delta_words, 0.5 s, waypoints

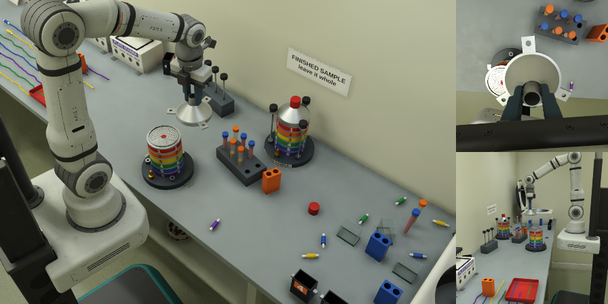R -98 882 1054, 0 100 0, 84 0 -54, 25. Base. Camera 1203, 0 72 69, 100 0 0

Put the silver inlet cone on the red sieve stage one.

R left 95 down 59 away 14 cw 8 close 25 B501500500
